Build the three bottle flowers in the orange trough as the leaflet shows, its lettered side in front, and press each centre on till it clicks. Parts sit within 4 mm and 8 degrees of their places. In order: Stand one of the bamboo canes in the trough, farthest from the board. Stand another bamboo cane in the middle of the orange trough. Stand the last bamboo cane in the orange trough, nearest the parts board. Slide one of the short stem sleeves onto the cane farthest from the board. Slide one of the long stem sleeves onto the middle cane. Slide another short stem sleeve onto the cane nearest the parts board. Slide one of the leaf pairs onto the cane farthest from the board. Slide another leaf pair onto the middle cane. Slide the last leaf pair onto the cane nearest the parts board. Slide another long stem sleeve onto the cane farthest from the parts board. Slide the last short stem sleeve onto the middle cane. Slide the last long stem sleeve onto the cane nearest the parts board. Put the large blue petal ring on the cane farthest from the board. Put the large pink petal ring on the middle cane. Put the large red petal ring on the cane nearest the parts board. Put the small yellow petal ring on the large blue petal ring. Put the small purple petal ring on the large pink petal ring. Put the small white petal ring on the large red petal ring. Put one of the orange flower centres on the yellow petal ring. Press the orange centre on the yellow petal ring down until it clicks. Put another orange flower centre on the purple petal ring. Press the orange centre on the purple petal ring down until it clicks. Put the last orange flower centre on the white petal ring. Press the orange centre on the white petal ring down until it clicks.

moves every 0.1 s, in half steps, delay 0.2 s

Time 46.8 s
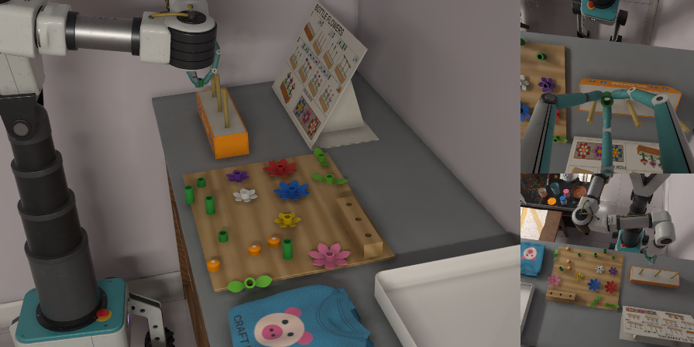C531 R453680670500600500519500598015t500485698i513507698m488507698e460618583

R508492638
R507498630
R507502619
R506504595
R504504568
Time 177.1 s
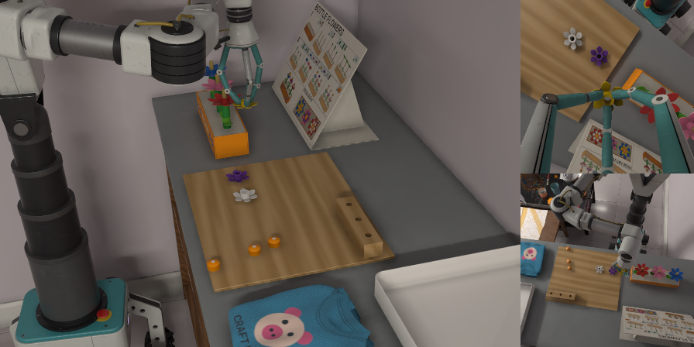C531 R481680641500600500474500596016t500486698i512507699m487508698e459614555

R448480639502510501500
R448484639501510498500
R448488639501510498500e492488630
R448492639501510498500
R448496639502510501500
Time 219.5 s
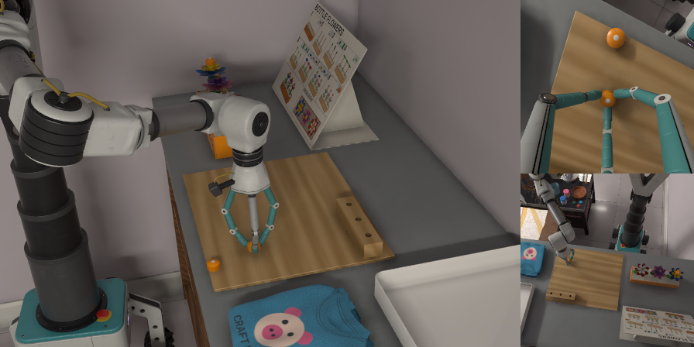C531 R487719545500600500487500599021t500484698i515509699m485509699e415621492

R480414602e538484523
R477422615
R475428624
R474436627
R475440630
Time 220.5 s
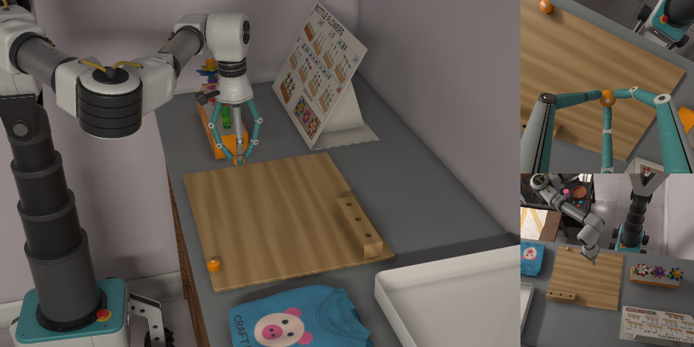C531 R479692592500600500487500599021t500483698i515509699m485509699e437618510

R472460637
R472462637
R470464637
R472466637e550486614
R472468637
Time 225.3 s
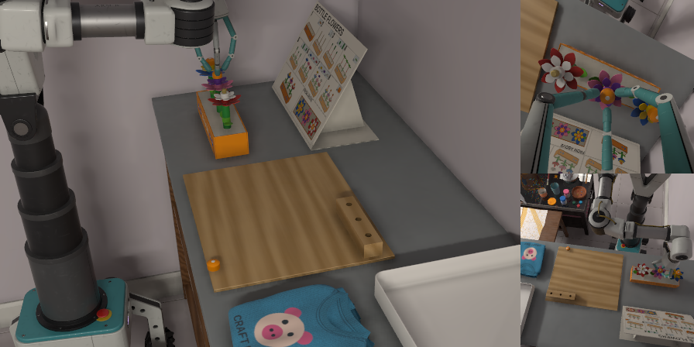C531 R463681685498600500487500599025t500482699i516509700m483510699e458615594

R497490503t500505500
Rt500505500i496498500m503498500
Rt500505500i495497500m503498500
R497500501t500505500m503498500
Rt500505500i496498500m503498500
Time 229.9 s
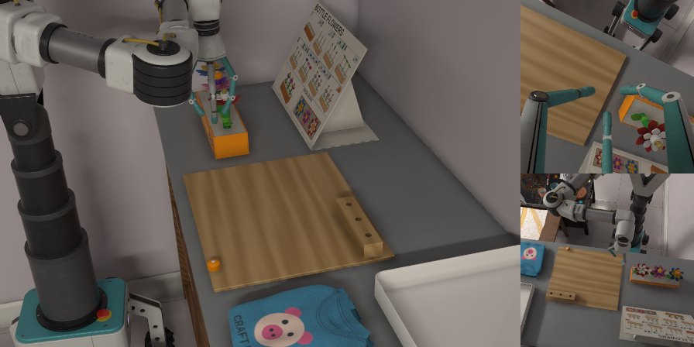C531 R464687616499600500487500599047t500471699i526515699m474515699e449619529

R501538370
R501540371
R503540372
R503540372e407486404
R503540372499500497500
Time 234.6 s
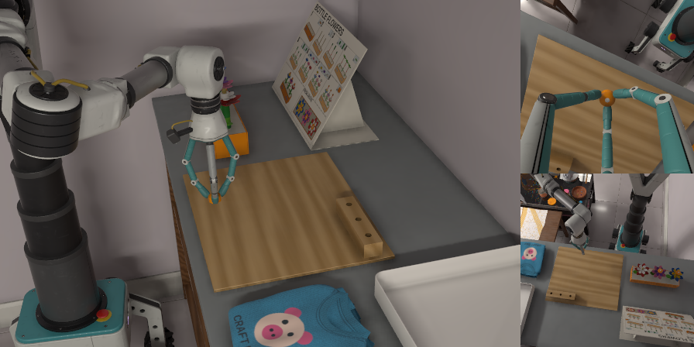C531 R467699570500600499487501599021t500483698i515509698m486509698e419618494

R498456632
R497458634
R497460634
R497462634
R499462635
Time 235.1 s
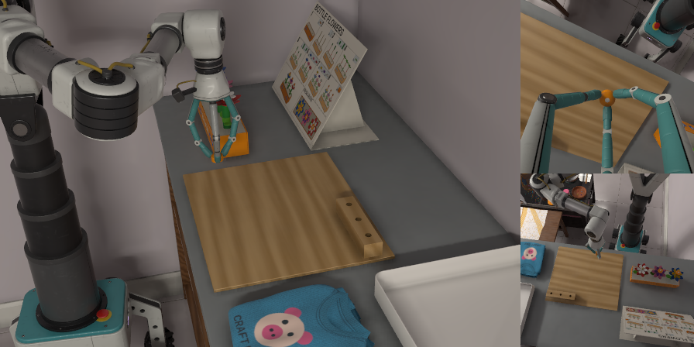C531 R467691595500600499487501599021t500483698i515509698m486509698e438619512

R499464635e567492610
R499466635503500499500e559488609
R499468635
R496470636
R498470637
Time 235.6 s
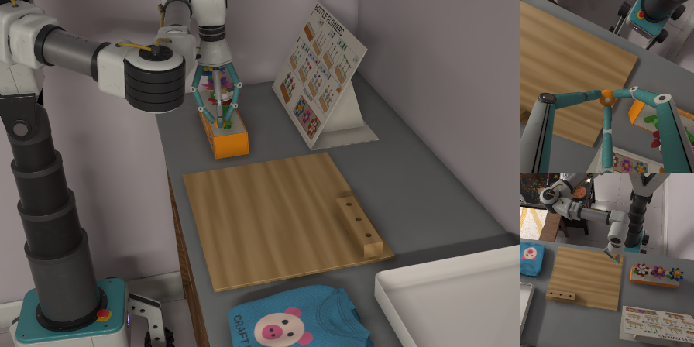C531 R468684623500600500487500599021t500483698i515509698m486509698e453618536

R497474634
R498478626
R496482614
R497490591
R498496566
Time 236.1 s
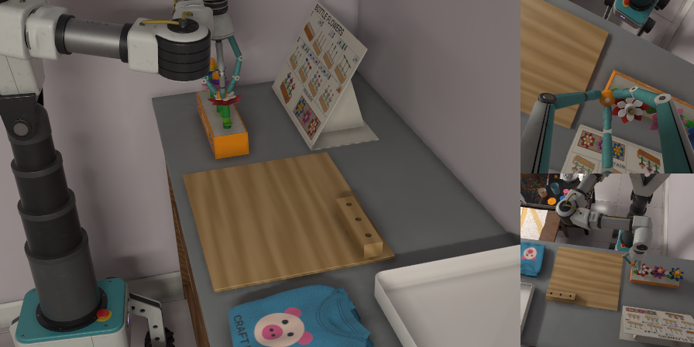C531 R469679650500600500487500599021t500483698i515509698m486509698e460616562

R498498538
hold
hold
hold
hold
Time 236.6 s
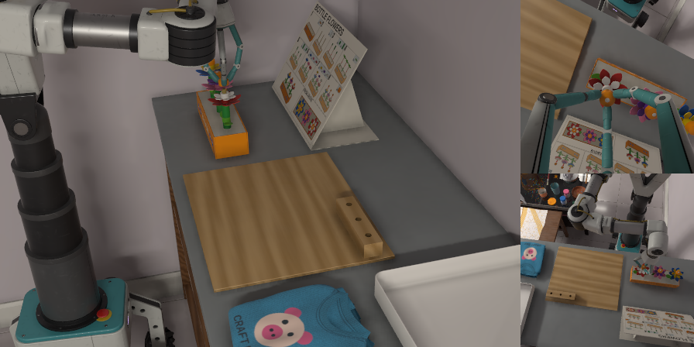C531 R469678661500600500487500599021t500483698i515509698m486509698e461616570

Ri487494496m512493496
hold
R497500501498500499500
hold
R497500501
hold
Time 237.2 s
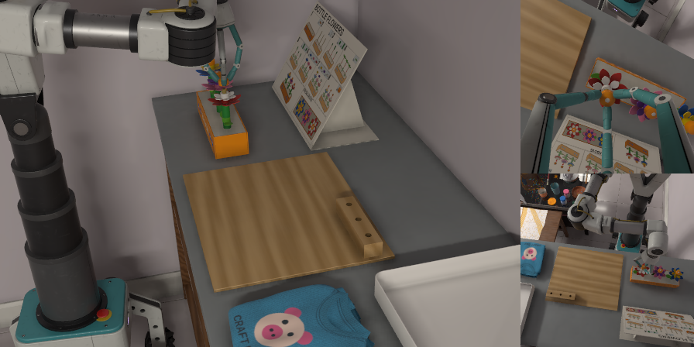C531 R469679661500600500487500599021t500483698i515509698m486509699e461616570

hold
R500506500500500504500
R500514500501500509500
R500520500501500509500
R499520502
R499518502
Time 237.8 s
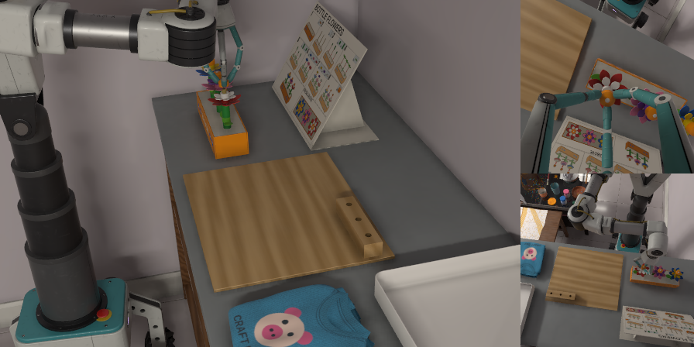C531 R469680661497600500487499599021t500483698i515509698m486509699e460618570

R497516501
hold
hold
hold
R497502503t500506498i491494497m509495497
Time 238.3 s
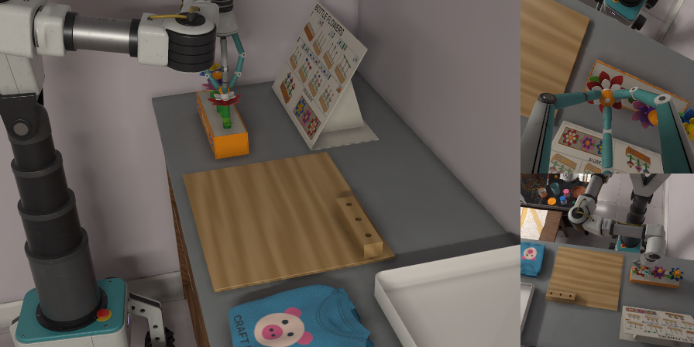C531 R469684661496600500487499599021t500483698i515509698m486509698e460619570

Rt500502499i497498499m503498499
R497500501t500499500i500501500m499500500
R497496501t500499500i501501500m499501500
R497492501t500498500i501501500m499501500
R497486501i502501500m499501500
R497484503
R497484503t500499500m498501500
Rt500498500i501500500
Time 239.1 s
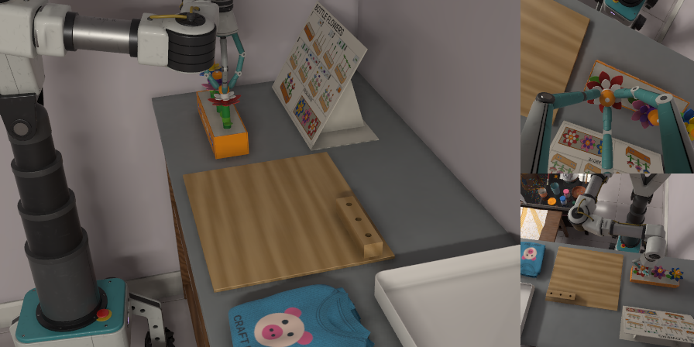C531 R469683661496600500487499599027t500480698i517511699m483510699e460619570

R499492502t500498501i501500501m498501501
Ri501500501
hold
Ri501500500m499500500
hold
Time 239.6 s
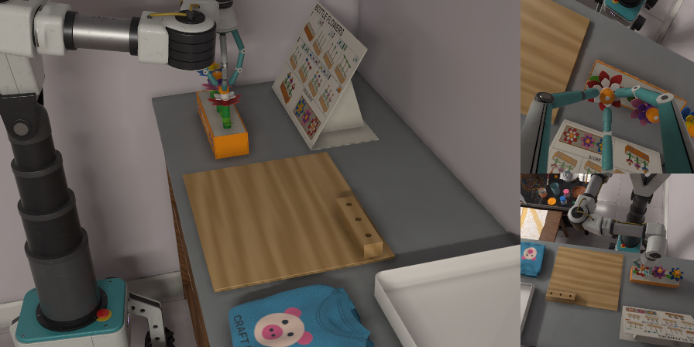C531 R469681661496600500487499599032t500478699i519511700m480511700e460618570

R497496501t500505500i495497500m505497500
R495494502i495498500m505497500
R495490502t500505500i495498500m505497500
R495490502t500505500i495497500m505497500
R497490503t500505500m505497500
R497492501t500505500i496497500m505497500
Rt500505500i495497500m505497500
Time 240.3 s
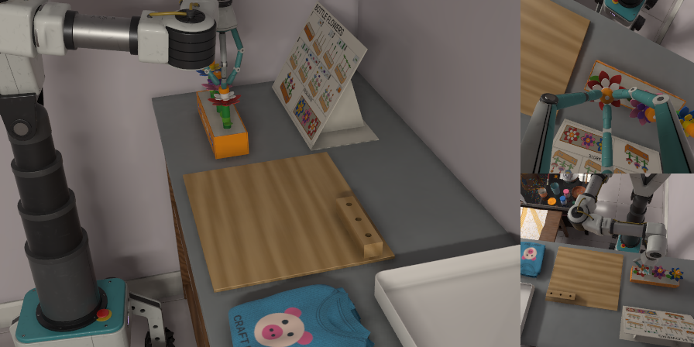C531 R468680661496600500487499599016t500486699i512507700m488507700e460617570

R497498501t500505500m505497500
Rt500505500i495497500m505497500
R497502503t500505500i495497500m505497500
R497506503t500505500e500500500
R497514501t500505498i494496497m507496497e500502496
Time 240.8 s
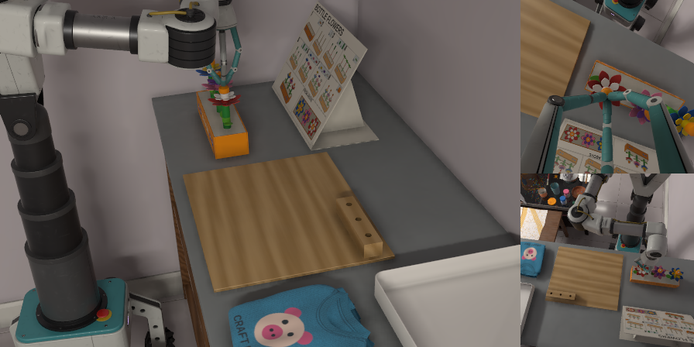C531 R468680661496600500487499599000t500493700i506503700m495503700e460617570

R499520502t500506498i492496497m508495497
R500528500i492496497m508495497
R497530501t500510496i488493495m512493495
R497530501t500513495i484491493m516491493
R496522500
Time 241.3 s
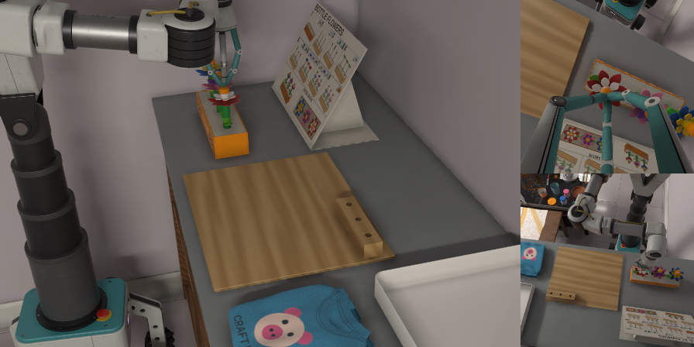C531 R469681661497600501487499599000t500494700i505503700m496503700e460617570

R496510499
R496500499m516491494
R496492499
R496488500
hold
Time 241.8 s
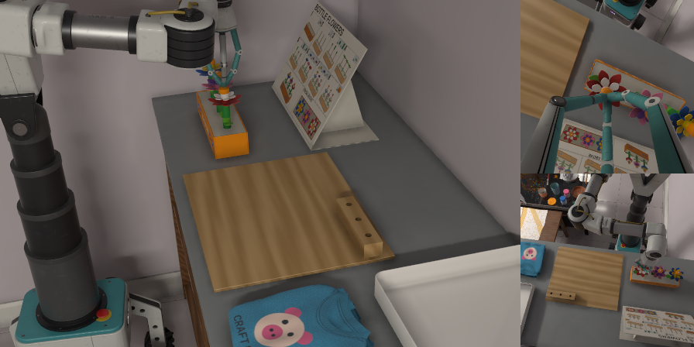C531 R468681661496600501487499599000t500495699i505502699m496502699e460617570

hold
R497496501
hold
hold
R494484500t500508497i488494495m512493494
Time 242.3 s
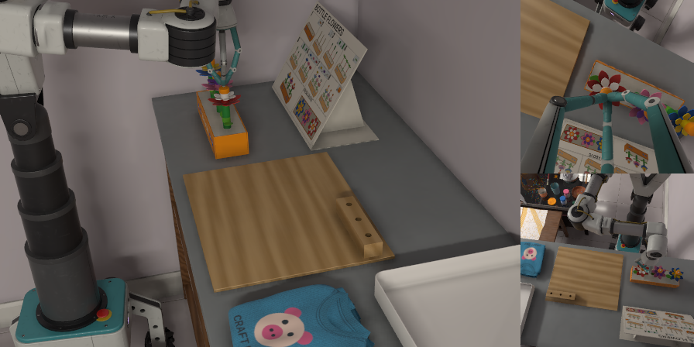C531 R468679661496600500487499599000t500495699i505502700m496503700e461616570

R487470499t500490500i505503499m494503499
R468450494t500470501i524514500m475514500
R444438489499500497500t500469501i530518500m469518500
R419432483500500496500t500476500e504446480
R401434479500500496500e502428477
R395444476500500496500i503502500e500430483
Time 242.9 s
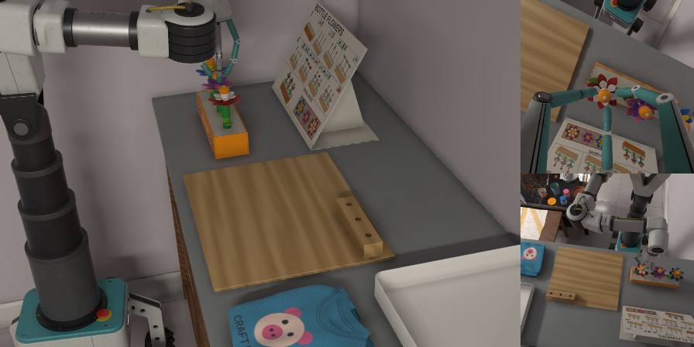C531 R463672659497600500487499599057t500465700i530517700m470517700e461611568

R402456477e499454485
R421474482498500499500
R444486489498500499500
R468494494
hold
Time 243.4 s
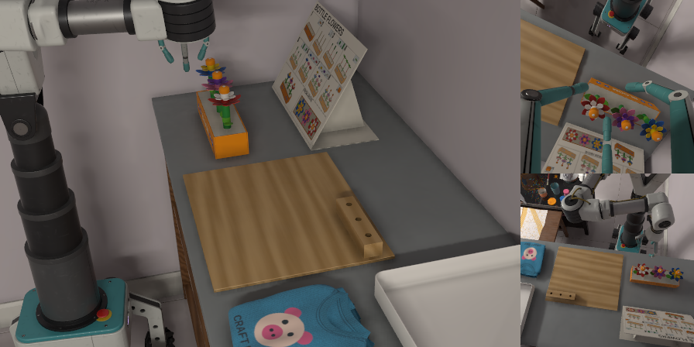C531 R443662655500600500487500599070t500458700i535521699m464521699e461601566

hold
hold
hold
hold
hold
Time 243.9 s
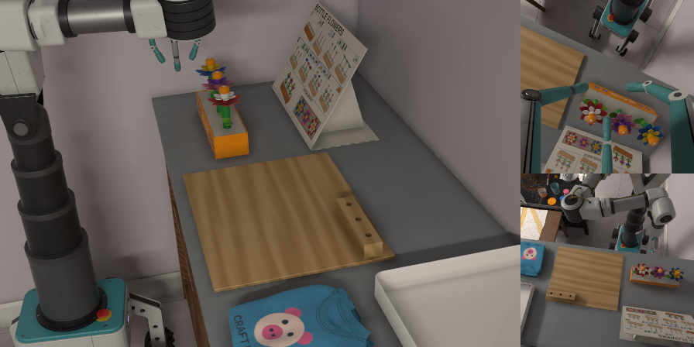C531 R442662654500600500487500599070t500458700i535521699m464521699e461601566

hold
hold
hold
hold
hold
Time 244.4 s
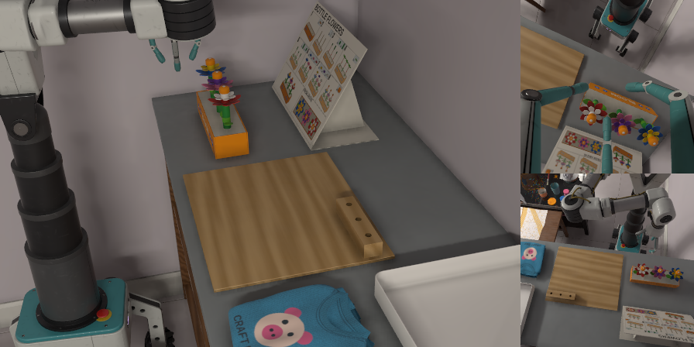C531 R442662654500600500487500599070t500458700i535521699m464521699e461601566

done
